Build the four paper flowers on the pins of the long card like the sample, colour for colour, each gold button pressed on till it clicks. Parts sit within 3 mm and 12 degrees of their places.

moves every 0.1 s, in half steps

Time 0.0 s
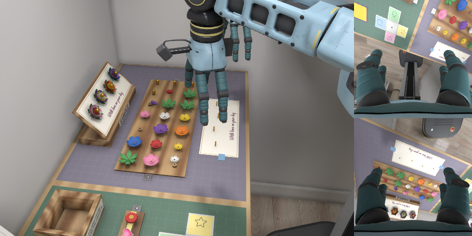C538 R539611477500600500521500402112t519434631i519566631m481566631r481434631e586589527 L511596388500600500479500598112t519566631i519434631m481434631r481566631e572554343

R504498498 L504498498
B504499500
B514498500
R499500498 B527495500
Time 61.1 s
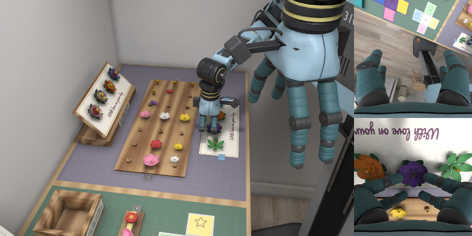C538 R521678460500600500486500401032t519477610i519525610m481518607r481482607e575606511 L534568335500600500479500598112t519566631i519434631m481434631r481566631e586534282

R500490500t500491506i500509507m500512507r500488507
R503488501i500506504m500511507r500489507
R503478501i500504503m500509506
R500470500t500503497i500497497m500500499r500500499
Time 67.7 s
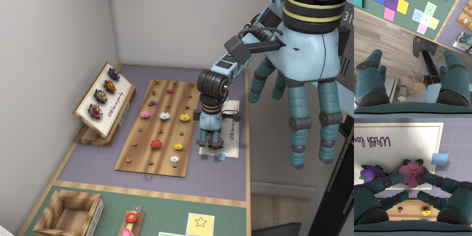C538 R521677442501600501485501401029t519478609i519523610m481515606r481484607e565614503 L534568335500600500479500598112t519566631i519434631m481434631r481566631e586534283

Rt500501500i500498499
Rt500499500i500501500m500501500r500499500
R501496502t500497500i500503500m500503500r500497500
R501494502t500496501i500504501m500506500r500494500
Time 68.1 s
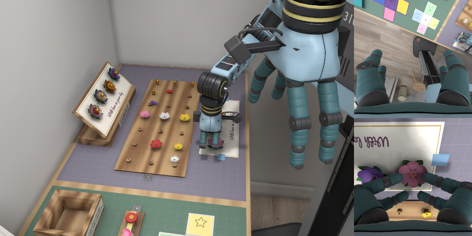C538 R521678442501600501485501401031t519477609i519524610m481516607r481484607e565614503 L534568335500600500479500598112t519566631i519434631m481434631r481566631e586534282

R501490502t500491506i500509506m500514507r500487507
R502488499t500494505i500507505m500513508r500488507
R502478499r500490506
R499470503t500504497i500497497m500499498r500501498
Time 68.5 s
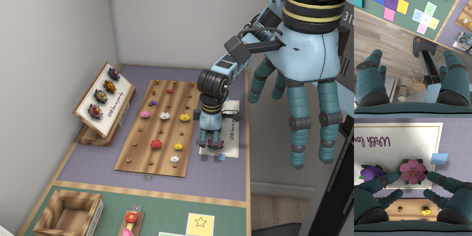C538 R521676442500600500485501401045t519469614i519531614m481529613r481472613e565614503 L534568335500600500479500598112t519566631i519434631m481434631r481566631e586534282

R485468511500496500500t500507495i500495495m500498497r500502497
R464472524500490500500t500504497i500496497
R435478541500482500500t500502498i500497498m500498498r500502498
R409486556500476500500t500502498i500497498m500497498r500503498
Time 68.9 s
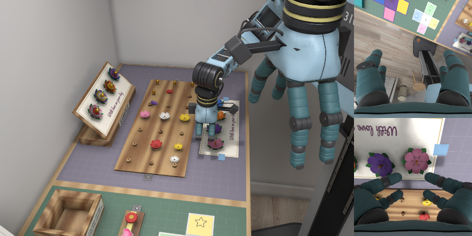C538 R516671445500600500490500401035t519475610i519526611m481526610r481474611e562612505 L534568335500600500479500598112t519566631i519434631m481434631r481566631e586534282

R391492566500472500500t500501499i500498499m500498499r500502499
R382496570500470500500t500503499i500495498m500495498r500505498
R380496570500470500500t500501499i500499499m500499499r500501499
R382496570501470502500t500501500m500499500r500501500
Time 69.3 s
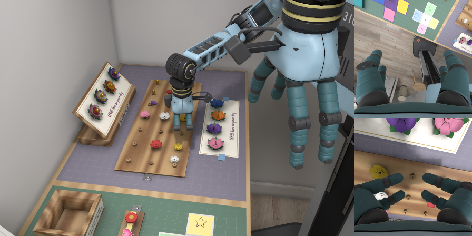C538 R497671455501600500506500400029t519477609i519522609m481522609r481477609e554608506 L534568335500600500479500598112t519566631i519434631m481434631r481566631e586534282

R382498570499470503500i500501500
R382498570499470503500
R383498571501470502500
R385498568501472502500
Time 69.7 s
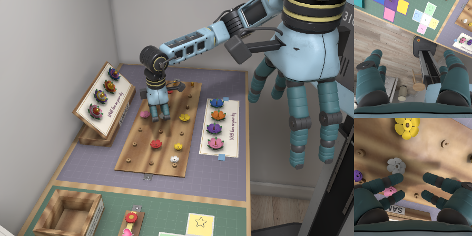C538 R478670467501600500523499403030t519477609i519523609m481523609r481477609e544606503 L534568335500600500479500598112t519566631i519434631m481434631r481566631e586534282

R403496558502476504500
R427496544502480504500
R459496526
R481498512
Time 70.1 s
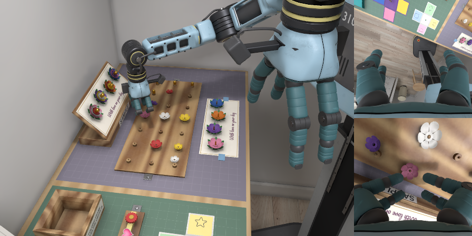C538 R464670475501600500535500406030t519477609i519523609m481523609r481477609e536604498 L533568335500600500479500598112t519566631i519434631m481434631r481566631e586534282

hold
hold
R502498499500500500500
hold
hold
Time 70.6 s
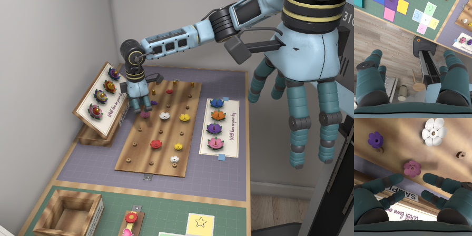C538 R463670475500600500536500407030t519477609i519523609m481523609r481477609e535604498 L534568335500600500479500598112t519566631i519434631m481434631r481566631e586534282

R501516502500504500500
R499532503500506500500
R499538503500506500500
R501532502
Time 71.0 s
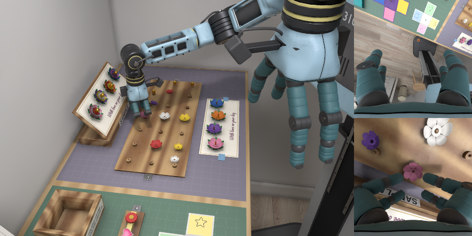C538 R462675476501600500533500406030t519477609i519523609m481523609r481477609e535604496 L534568335500600500479500598112t519566631i519434631m481434631r481566631e586534282

R502522499
R502512499t500505500i500495500m500495500r500505500
R503508501
Rt500505500m500495500r500505500
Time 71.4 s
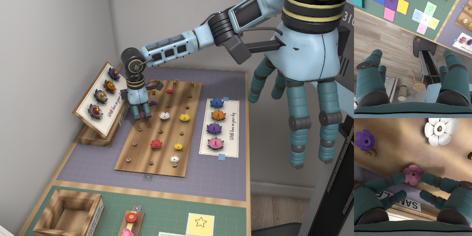C538 R462677476500600500533500406022t519481609i519520609m481519609r481481609e535605495 L534568335500600500479500598112t519566631i519434631m481434631r481566631e586534282

Rt500505500i500495500m500495500r500505500
Rt500501500i500499500m500499500r500501500
R500498500t500501498i500496498m500498498r500502498
R500492500t500502498i500495497m500498498r500502498
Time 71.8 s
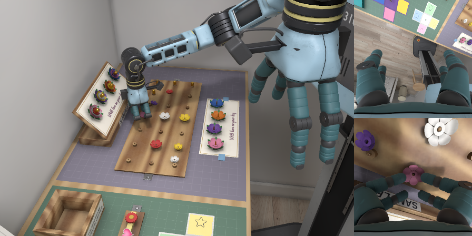C538 R462677476500600500533500406022t519482609i519520609m481516608r481484608e534605495 L534568335500600500479500598112t519566631i519434631m481434631r481566631e586534282

R500478500t500503498i500494497m500497498r500503498
R505464502
R522464506
R546470511
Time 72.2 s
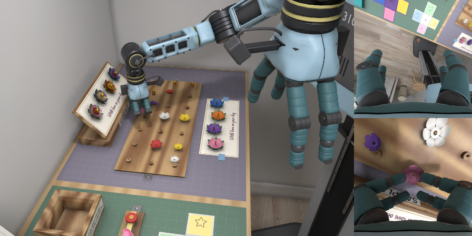C538 R463673476500600500533500406021t519482609i519519609m481514607r481486607e535604498 L534568335500600500479500598112t519566631i519434631m481434631r481566631e586534282

R578480519
R606488529500498500500e581480574
R625492534
R635496536
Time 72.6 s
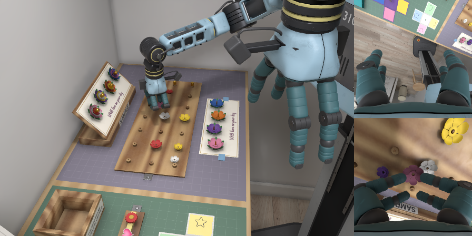C538 R480670481499600501533501406020t519482609i519519609m481514607r481486607e547601509 L534568335500600500479500598112t519566631i519434631m481434631r481566631e586534282

R637498536499498498500
R634498534
R622498531499496498500
R609498528e497346549
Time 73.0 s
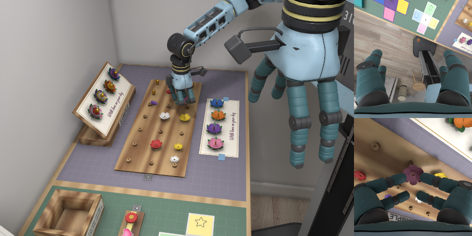C538 R501670487499600501534501406020t519482609i519519609m481514607r481486607e560586522 L534568335500600500479500598112t519566631i519434631m481434631r481566631e586534282

R602500520499496498500e432302518
R611504520498496496500e402294489
R619504525
R610506529
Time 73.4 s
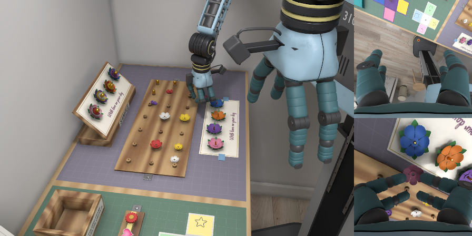C538 R518671490499600501537501407020t519482609i519519609m481514607r481486607e549556524 L533568335500600500479500598112t519566631i519434631m481434631r481566631e585534283

R589508525
R555508516
hold
R510502502
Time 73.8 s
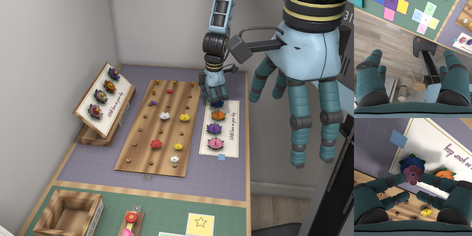C538 R526672493500600500536500407020t519482609i519519609m481514607r481486607e547550522 L534568335500600500479500598112t519566631i519434631m481434631r481566631e586534282

hold
hold
hold
R503504501
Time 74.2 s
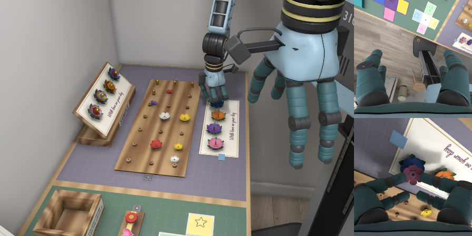C538 R527672493500600500536500407020t519482609i519519609m481514607r481486607e547550522 L534568335500600500479500598112t519566631i519434631m481434631r481566631e586534282

R503510501
R503512501500502500500
R503512501
R502512499
